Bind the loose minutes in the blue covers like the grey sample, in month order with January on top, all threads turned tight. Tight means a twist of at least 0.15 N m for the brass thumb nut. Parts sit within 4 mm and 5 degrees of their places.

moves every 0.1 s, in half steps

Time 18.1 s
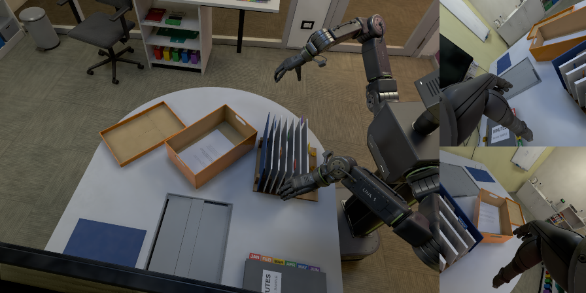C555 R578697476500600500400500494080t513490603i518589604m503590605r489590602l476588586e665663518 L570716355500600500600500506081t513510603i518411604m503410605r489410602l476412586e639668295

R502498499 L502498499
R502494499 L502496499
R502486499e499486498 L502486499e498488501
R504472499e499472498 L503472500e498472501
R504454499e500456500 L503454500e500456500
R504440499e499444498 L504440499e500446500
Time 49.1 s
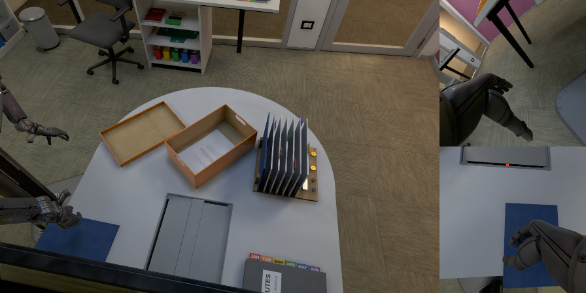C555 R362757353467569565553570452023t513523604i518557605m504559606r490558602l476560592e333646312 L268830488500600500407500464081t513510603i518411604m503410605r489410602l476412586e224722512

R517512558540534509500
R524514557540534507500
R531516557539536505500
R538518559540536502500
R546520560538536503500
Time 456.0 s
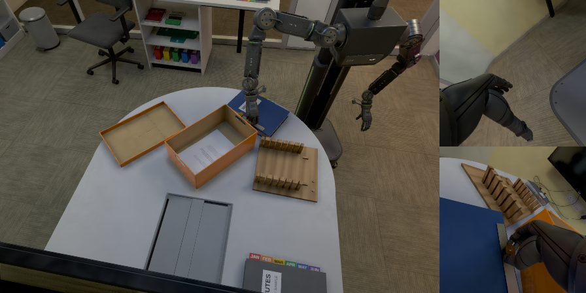C555 R550774484500600500514500401015t512525604i519553605m504552604r492535548l482535543e555669546 L744852544500600500491500600081t513510603i518411604m503410605r489410602l476412586e779744580

R502498499500538500500
R502498499500538500500
R502498499500536500500
R500498497500536500500
R500498497500536500500
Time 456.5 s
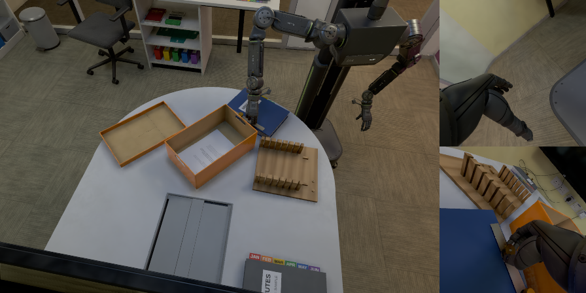C555 R550774484500600500489500401015t512525604i519553605m504552604r491535547l482535543e555674555 L744852544500600500491500600081t513510603i518411604m503410605r489410602l476412586e779744580

R500498497500538500500
R499498498500538500500
R500498500500538500500
R499498498500538500500
R499498498500538500500
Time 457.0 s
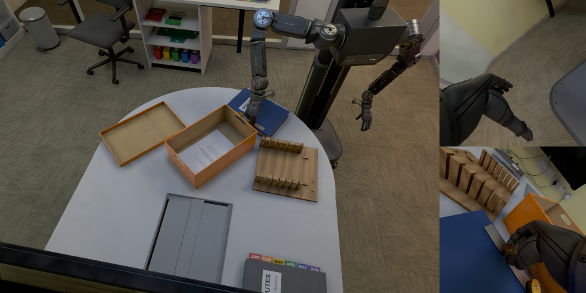C555 R550774484501600500465500406015t512525604i519553605m504552604r491535547l482535543e556681562 L744852544500600500491500600081t513510603i518411604m503410605r489410602l476412586e779744580

R499498498498538501500m501490496r500501499
R500498500498538501500
R499498498498536501500
R499498498500536500500
R499498498500538500500
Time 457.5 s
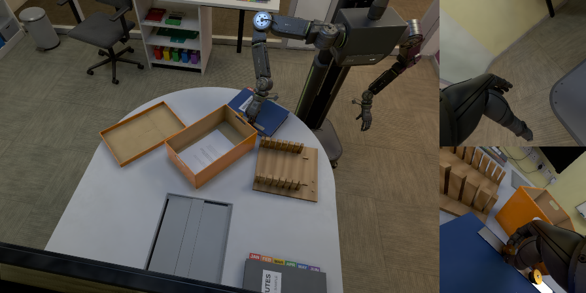C555 R550774484500600499443500418015t512525604i520553605m506553604r491536547l482535543e556685564 L744852544500600500491500600081t513510603i518411604m503410605r489410602l476412586e779744580

R499498498501538502500
R500498500501538502500
R500498500501538502500
R500498500500538500500
R500498500500538500500
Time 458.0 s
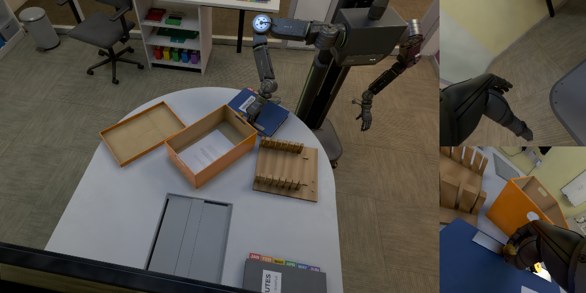C555 R550774484500600500424500435015t511525604i520553605m506553604r491536547l482535543e556688561 L744852544500600500491500600081t513510603i518411604m503410605r489410602l476412586e779744580

R500498500500536500500t506530486
R500498500500536500500
R499498498500536500500
R499498498500538500500
R500498500500538500500
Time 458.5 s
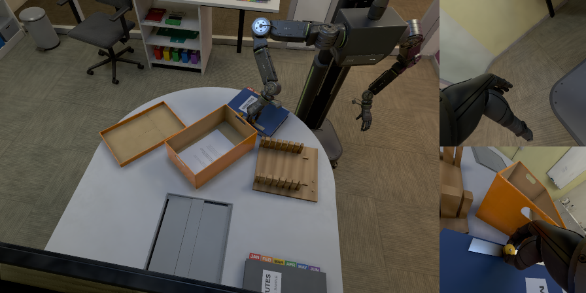C555 R550774484500600500411500455015t512525604i520553605m506553604r491536547l482535543e555690557 L744852544500600500491500600081t513510603i518411604m503410605r489410602l476412586e779744580

R498498501501538502500
R498498501501538502500e493496465
R500498500500538500500
R500498500500536500500
R500498500500526500500
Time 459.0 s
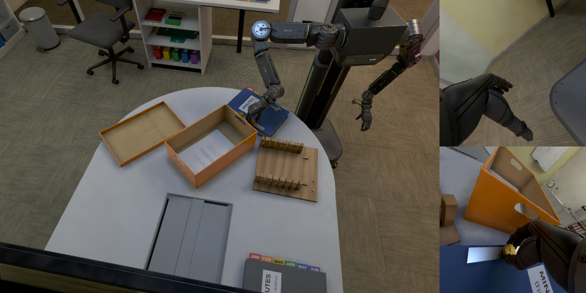C555 R550774484500600500402500478015t512525604i520553605m506553604r491536547l482535543e554690551 L744852544500600500491500600081t513510603i518411604m503410605r489410602l476412586e779744580

hold
hold
R498498501t507530486
hold
hold
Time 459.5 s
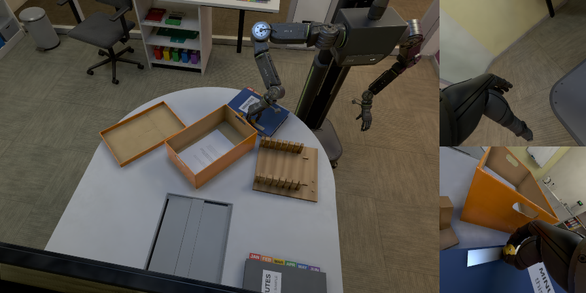C555 R550774484500600500402500483015t512525604i520553605m506553604r491536547l482535543e553690549 L744852544500600500491500600081t513510603i518411604m503410605r489410602l476412586e779744580

Rt504516495i499492498m499494498
Rt499500500i500499500m500499500
Rt499499500i500501500m500501500
Rt500499500i500502500m500502500
Rt500500499i500503500m500503500
Rt500499499i500503500m500503500
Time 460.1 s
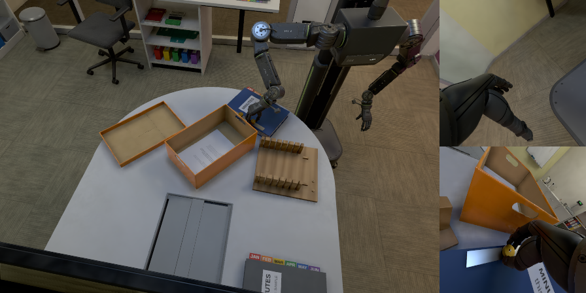C555 R550774484500600500402500483021t512522605i520555605m506555605r491536547l482535543e553690549 L744852544500600500491500600081t513510603i518411604m503410605r489410602l476412586e779744580

Rt500494499i500506500m500506500r500499503l500500502
Rt501493500l500499503
Rt501496500r500498506l500498505
Rr500500503
R502498499500492500500t500501500m500501500r500500503l500500502
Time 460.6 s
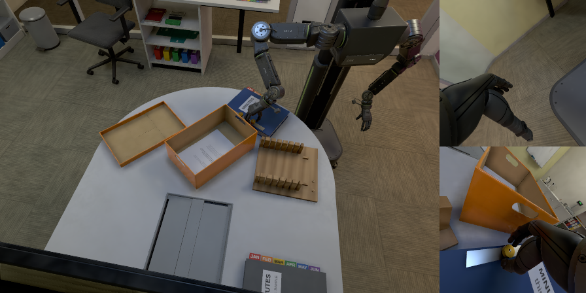C555 R550774484500600500402500483032t512516604i520561605m506561605r491534552l482533548e553690549 L744852544500600500491500600081t513510603i518411604m503410605r489410602l476412586e779744580

R502498499500478500500t500501501m500501501r500500502l501500501
R500498500500464500500l501500501
R500498500500454500500r500500502
R503498500500450500500l500500501
R503498500498448501500r500500501l500500501
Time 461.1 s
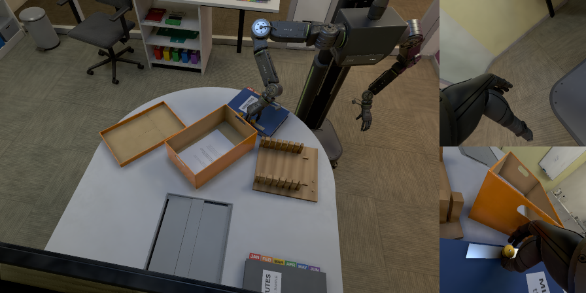C555 R550774484500600500407500462032t512517605i520561605m506562606r492534555l482533549e554689554 L744852544500600500491500600081t513510603i518411604m503410605r489410602l476412586e779744580

R503498500498446501500r500499501
R501500502498446501500
R500498500500446500500
R500498500500446500500
R502498499500446500500
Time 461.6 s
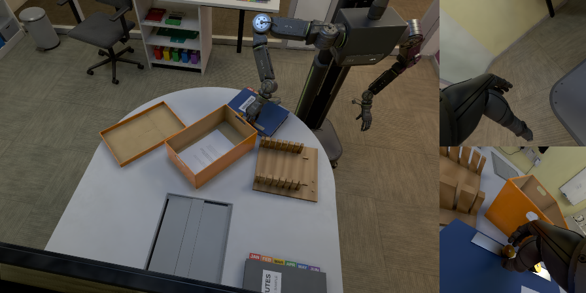C555 R550774484500600500427500432032t512517605i520561605m506562606r492534556l482533550e555685560 L744852544500600500491500600081t513510603i518411604m503410605r489410602l476412586e779744580

R502498499500446500500
R502498499500446500500
R500498500500446500500
R500498500500446500500
R502498499500446500500
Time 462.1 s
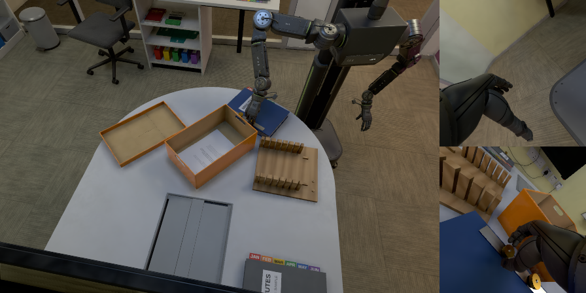C555 R550774484500600500456500410032t512517605i520561605m506562606r492534556l482533550e556681561 L744852544500600500491500600081t513510603i518411604m503410605r489410602l476412586e779744580

R502498499498446501500
R502498499497446500500
R502498499499446498500
R503498500500446500500
R503500500500446500500
